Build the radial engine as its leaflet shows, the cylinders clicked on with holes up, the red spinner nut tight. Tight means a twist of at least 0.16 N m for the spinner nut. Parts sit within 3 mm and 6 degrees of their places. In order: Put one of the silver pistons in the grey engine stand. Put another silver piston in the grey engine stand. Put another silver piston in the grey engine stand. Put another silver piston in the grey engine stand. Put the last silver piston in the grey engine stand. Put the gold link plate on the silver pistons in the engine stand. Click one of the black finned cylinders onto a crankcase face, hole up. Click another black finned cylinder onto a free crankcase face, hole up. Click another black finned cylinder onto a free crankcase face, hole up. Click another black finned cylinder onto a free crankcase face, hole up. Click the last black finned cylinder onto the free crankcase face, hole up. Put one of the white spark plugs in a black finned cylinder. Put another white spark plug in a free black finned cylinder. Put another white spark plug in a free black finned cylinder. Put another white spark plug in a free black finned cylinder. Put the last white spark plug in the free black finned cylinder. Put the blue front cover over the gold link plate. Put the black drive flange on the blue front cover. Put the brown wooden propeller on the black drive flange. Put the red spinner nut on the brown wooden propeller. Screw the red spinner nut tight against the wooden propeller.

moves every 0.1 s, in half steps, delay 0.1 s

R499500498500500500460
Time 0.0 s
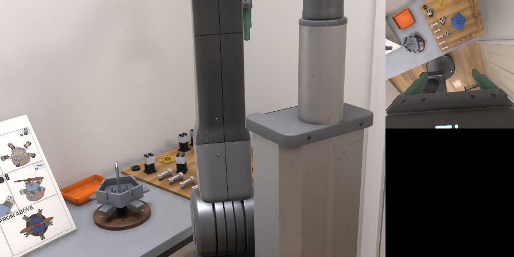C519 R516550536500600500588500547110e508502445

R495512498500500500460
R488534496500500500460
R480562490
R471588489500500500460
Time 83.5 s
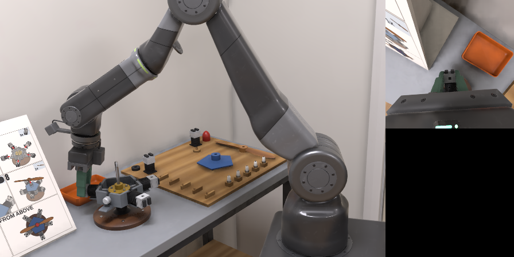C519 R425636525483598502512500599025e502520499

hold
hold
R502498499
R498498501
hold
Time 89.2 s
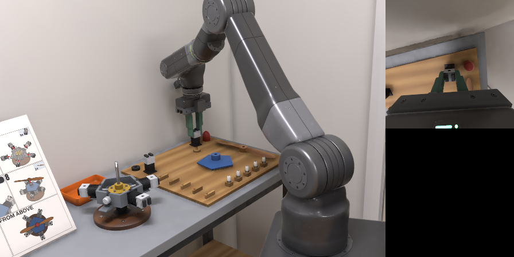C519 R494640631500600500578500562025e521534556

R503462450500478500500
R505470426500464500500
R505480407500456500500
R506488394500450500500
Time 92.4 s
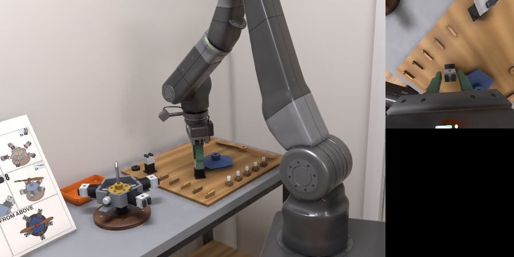C519 R497641569500600501485499599040e528511518

R502496499
R500482500501500491500
R499468498503500478500
R494470496507500444500
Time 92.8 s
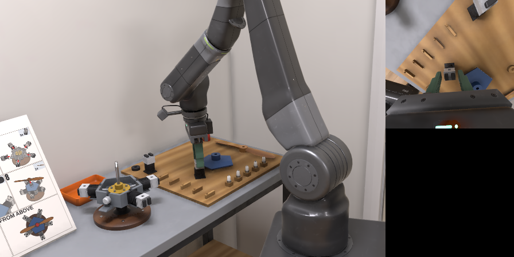C519 R497638569505600501485500599040e528511518

R490480495512500410500
R482484498517500394500
R482484498517500394500
R486484497514500414500
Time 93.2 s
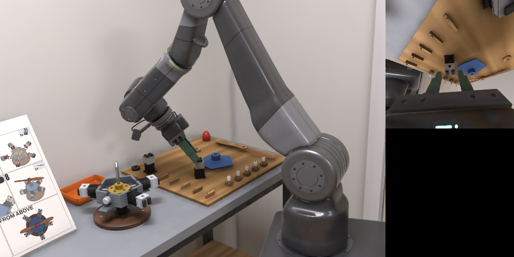C519 R495634568555583508485500599040e509520520

R490488497510500439500
R497492497505500466500
R501498497502500487500
hold
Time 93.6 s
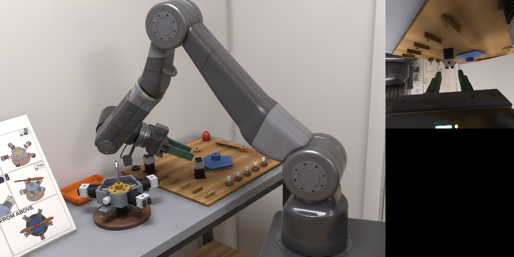C519 R492631568587547513486500599040e489535523

R502500499
R502504499
R511520500
R522536503
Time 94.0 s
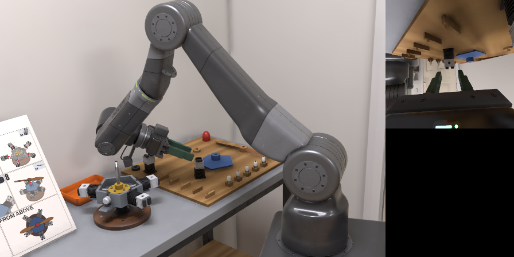C519 R492632568587547513486500599040e489536523

R529538504
R532528506500500500460
R522514503
hold
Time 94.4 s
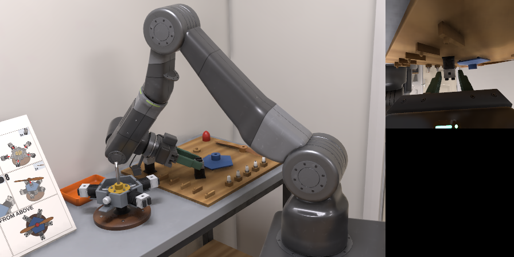C519 R498639569588547513486500599040e488538526

hold
hold
hold
R499496498501500502500
R493482498498494507500
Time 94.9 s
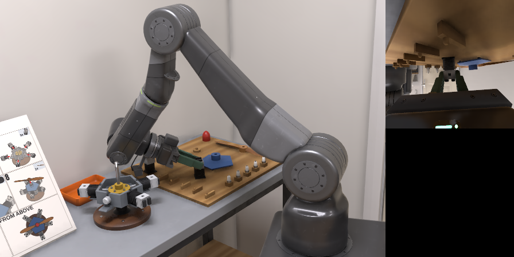C519 R498640569588547513486500599025e488538526

R482468496497484516500
R454468491490462536500
R425476487480440556500
R403486480466426565500
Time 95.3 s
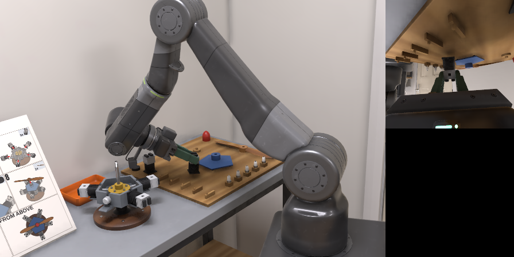C519 R493635569578559522472501596025e494530520

R397492474455422565500
R397496469447424560500
R402498465442426551500
R408498463440428541500
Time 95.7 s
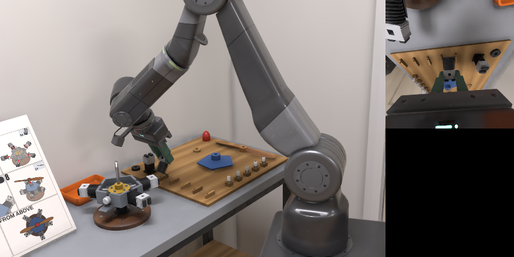C519 R472633563527592528425502566025e511516510

R416498462437430531500
R420498461433432522500
R421500458428430511500
R433502462434436505500
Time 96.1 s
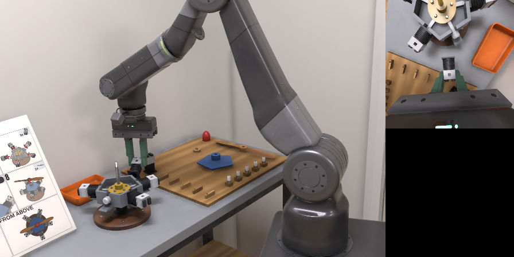C519 R454633555499599489402501519025e511517515

R454508472449452501500
R477510483470472500500
R493506492487488498500
hold
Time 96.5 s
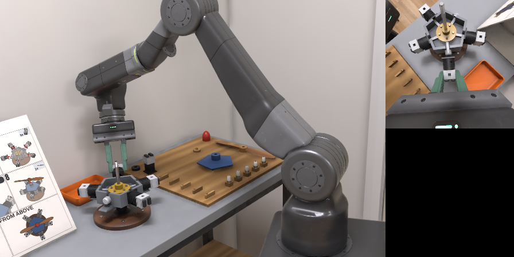C519 R443634550508589455402500483025e497529525

hold
R501504496
R501508491
R503506484
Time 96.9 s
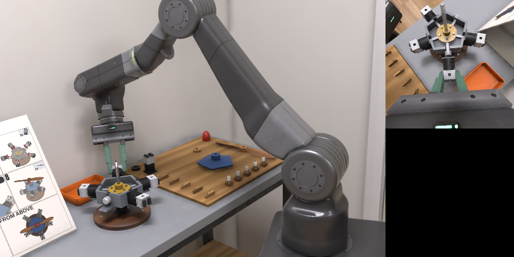C519 R443635549509588454402500481025e496530526

R506502481501498502500
R506500481
R505498483
R503498484
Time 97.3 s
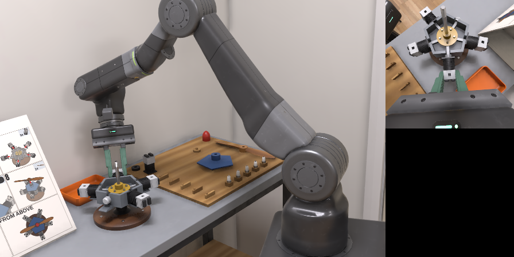C519 R443636546509589454402500480025e497529524

R503498486
hold
R502500495500500500500
hold
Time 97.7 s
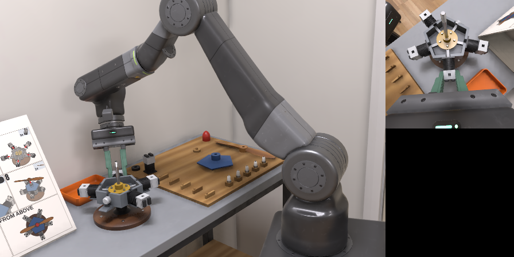C519 R444636544509589454402500481025e497528523

hold
R502500499
R501500502
R501500504
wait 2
R501500502500500500515
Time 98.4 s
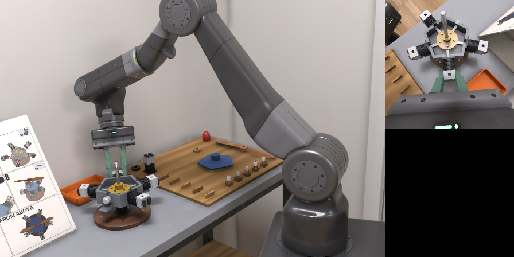C519 R444636544509588454402500481025e497529523

R501500502500500500512
hold
hold
hold
hold
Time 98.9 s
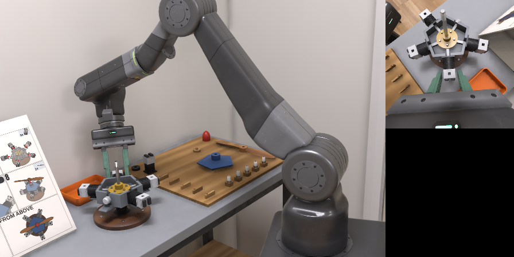C519 R443636545509588454402500481037e497529524

R499486504
R497464516
R501456527502520499503
R507466536504556501500
R514480539504584501500
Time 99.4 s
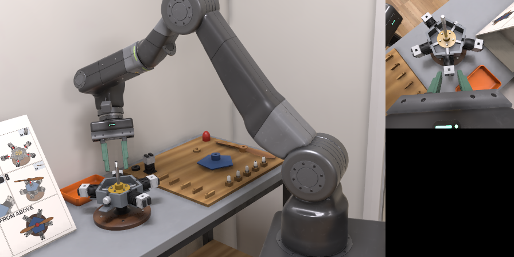C519 R443631547508589454402500482037e499527524

R517488541504596499500
R517492541504600499500
R519494540506602498500
R521496541505602496500
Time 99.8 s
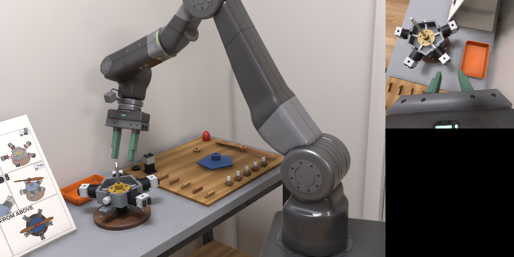C519 R446628557478590463414500551040e512520524

R524498542502600495500
R525498544502600495500
R526498542502602495500
R527498539502600495500
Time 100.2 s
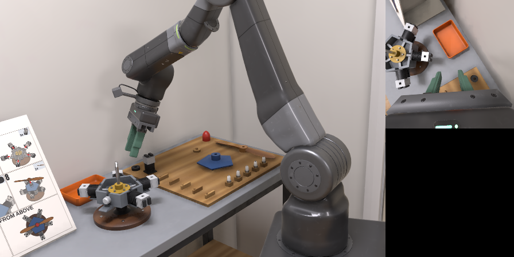C519 R451627566462592488472501596040e521514519

R529500538501596496500
R529502538501592496500
R528506537499590496500
R526508531499582496500
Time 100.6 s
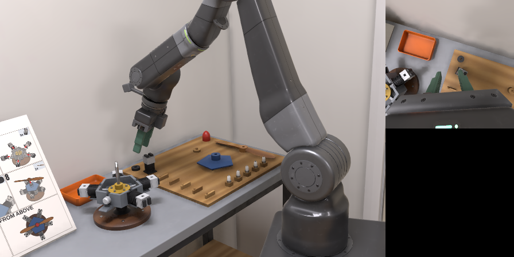C519 R457627575467593515542500591040e523511515

R521512522499562496500
R516514514499540498500
R509510507500520500500
hold
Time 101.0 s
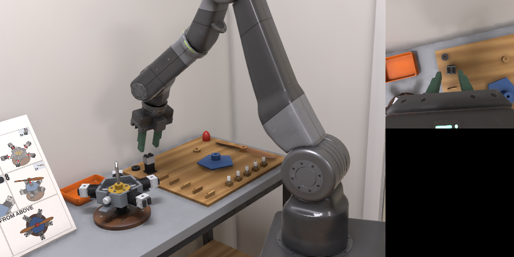C519 R461630580479594527579500562040e521513515

hold
hold
hold
R501498502485500488500
R498498505470500475500
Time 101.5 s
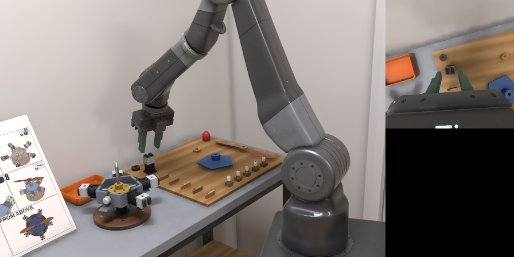C519 R461631581479594527580500560040e520513516

R494498506462498471500
R495498504463498473500
R498496501477498483500
hold
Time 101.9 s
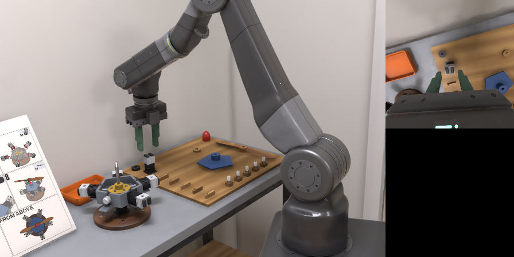C519 R460630582497600504580500560040e513519524

hold
hold
R500520500
R500542500500502500500
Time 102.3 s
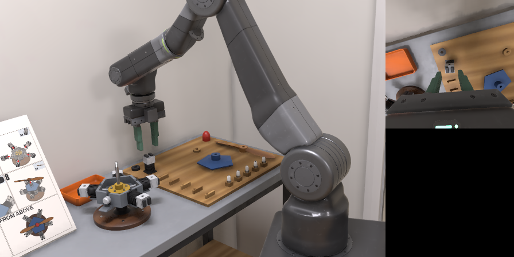C519 R460630582500600500579500561040e512520525

R502548499
R502540499500500500460
R503522497
R501508497
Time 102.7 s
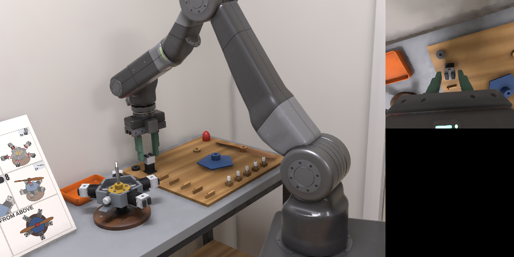C519 R460638582501600500580500560040e508523528

R501498497501500502500
hold
hold
R502496499
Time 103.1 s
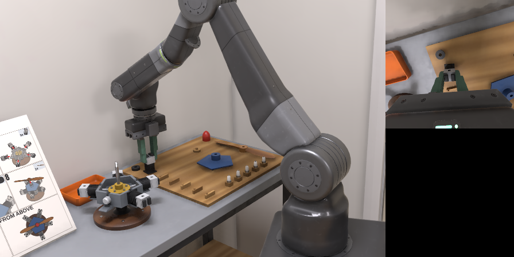C519 R460640582500600500580500560025e508523528

R506478498500498500500
R517462494500494500500
R548460485500482500500
R578472474500470500500
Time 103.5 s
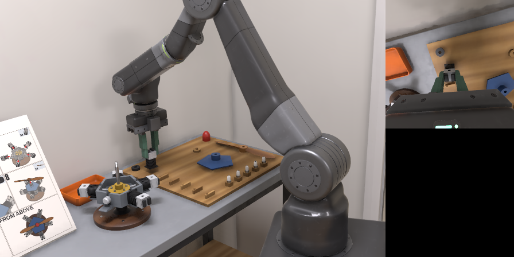C519 R463635581500600500578500563025e510521526

R595488470500462500500
R597506469500460500500
R576518475499468498500
R547524483499480498500
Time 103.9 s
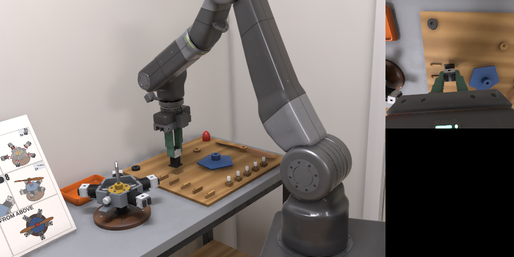C519 R482634575499600500558501582025e522514521

R523516492
hold
hold
hold
R501506497499500496500
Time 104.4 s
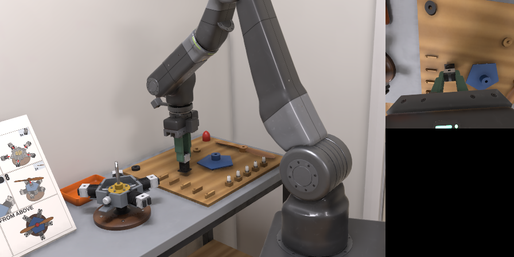C519 R486637574500600499553500585025e524513521

R501512497497500492500
R501514497495500491500
R501512497495500491515
R502506499
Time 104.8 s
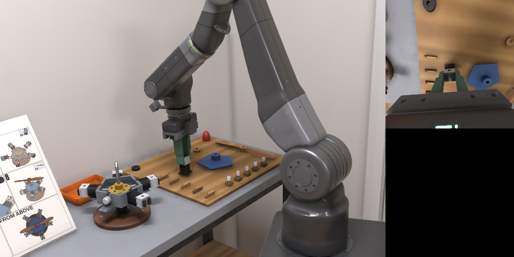C519 R486639574505600497553500585025e521515523

R502502499
hold
R501500497499500498500
hold
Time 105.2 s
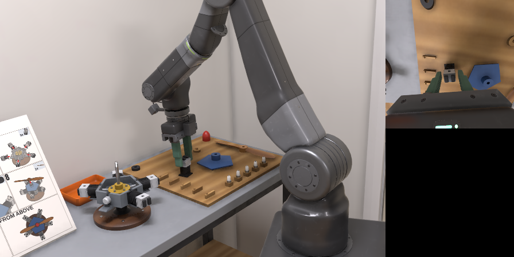C519 R486640574507600496553500585040e520515524

R502496499
R500482500499498498500
R498466501495500493500
R492460503483500472500
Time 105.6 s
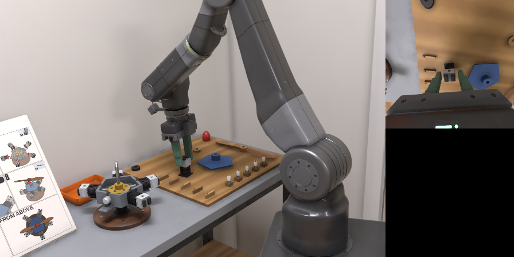C519 R486639574508600495552500585040e520515523

R489464506470500451500
R488474507469500450500
R491482503476500462500
R497488499486500479500
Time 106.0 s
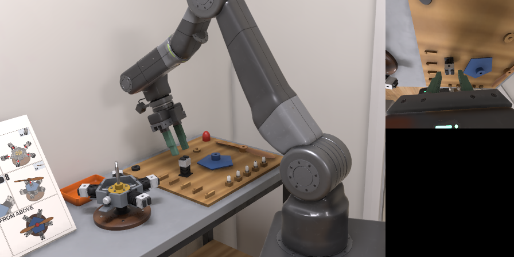C519 R484632575534592479552500585040e511522530

hold
hold
hold
R507522495
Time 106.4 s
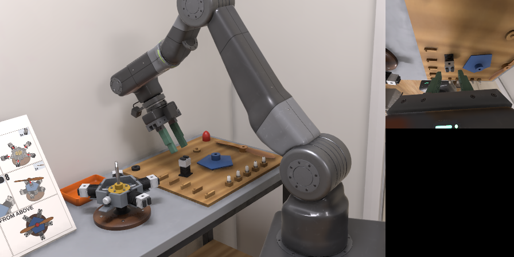C519 R484630575542587473552500585040e507526532

R514542491
R519546487
R517536488502500499460
R512520491
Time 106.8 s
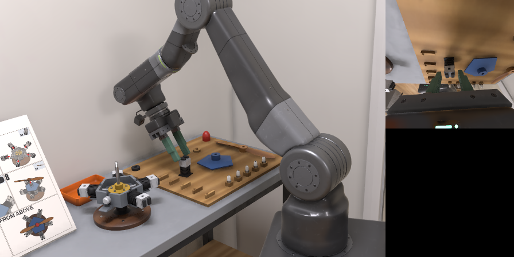C519 R486637574543586473553500585040e505528534

hold
hold
hold
hold
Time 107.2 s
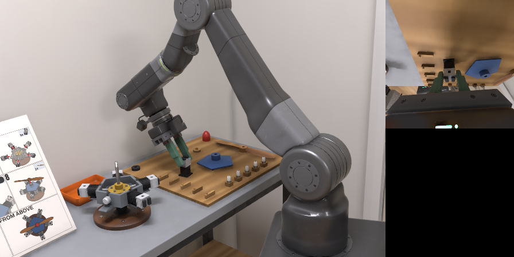C519 R487640573543587474553500585026e505528534

R501496497
R499476496501502502500
R495454491501504504500
R485438476506512511500
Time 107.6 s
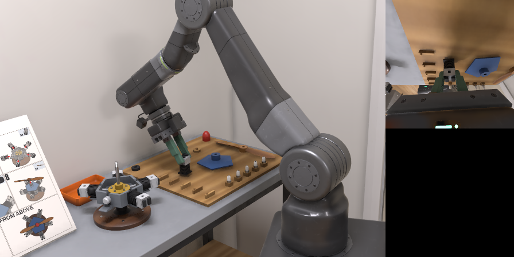C519 R487637573542587474553500585025e506527533

R472432457513522519500
R456436437522532526500
R443444425529538532500
R435454415536544534500
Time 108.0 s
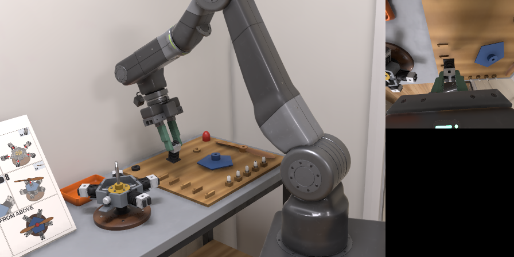C519 R479624563524595480568499573025e516517522

R431460410540548534500
R431464410546550532500
R434466411548550527500
R439468414549550523500
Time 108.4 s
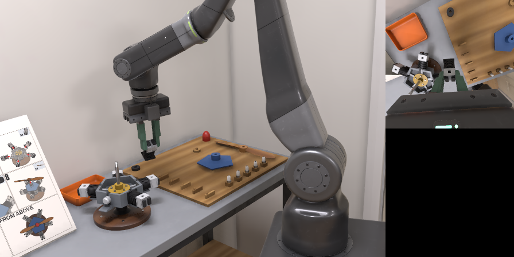C519 R465616544498600507590498545025e530507502

R440468416549548518500
R442466415552548513500
R440464411557552509500
R441468407559554504500
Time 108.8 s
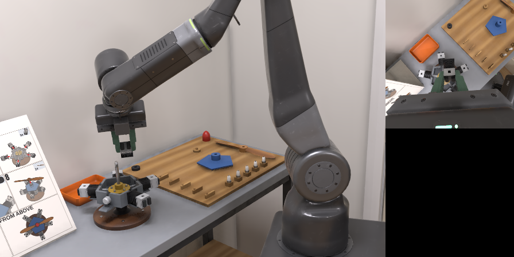C519 R452608526497589545600498509025e531506490

R445484407557552499500
R452508415552548492500
R463536428543542489500
R474560446533532490500
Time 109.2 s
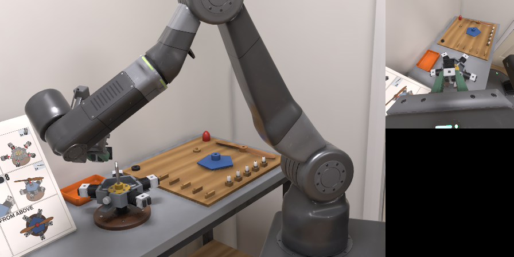C519 R440607506521564574596500473025e508517475

R483572466523522492500
R493576479512514493500
R497578486508508497500
R499572492504504499500
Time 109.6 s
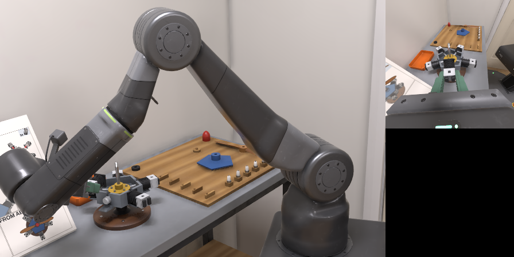C519 R437622499535551578591500459025e488534465

R499562498
R501542502
R503518501
hold
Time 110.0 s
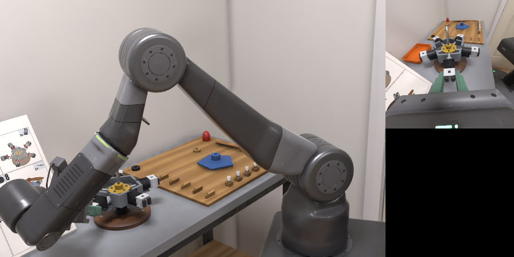C519 R436634498537550579591500458025e481542462

hold
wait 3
R503498503
hold
hold
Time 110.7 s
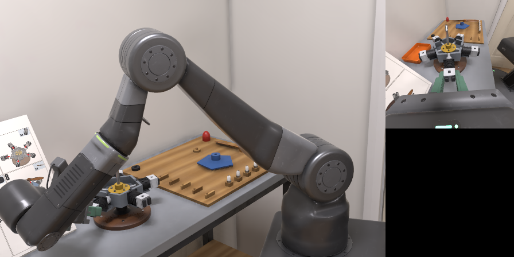C519 R436634498536550578591500458025e481542462

hold
R504502505
R505506509
R507506514498500501500
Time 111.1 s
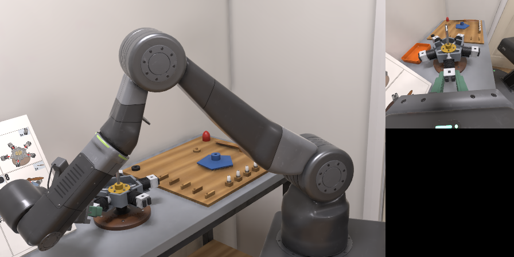C519 R437634499536550578591500458025e481542462

R511502517
R511498517
R510498516
R507498514
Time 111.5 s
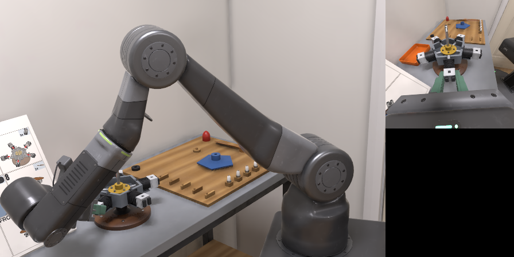C519 R438635502536551578591500458025e481541464

R507500512
R505500509
hold
hold
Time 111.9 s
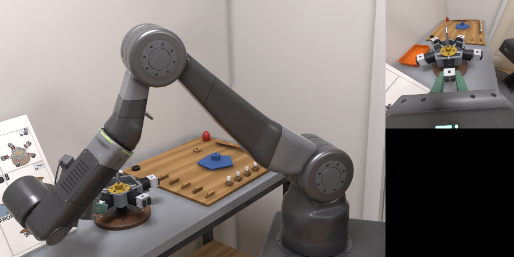C519 R439635503537551578591500458025e481540465

R503498503
R502498499
R501498497
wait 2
R502498499500500500515
R502498499500500500512
hold
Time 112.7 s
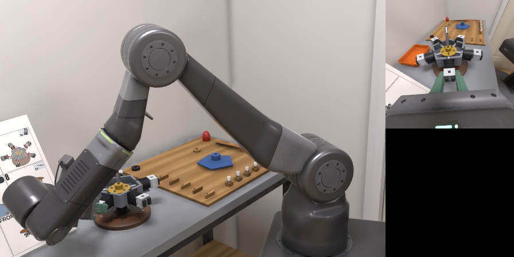C519 R439635503537551578591500458025e481541465

hold
hold
hold
R497492492
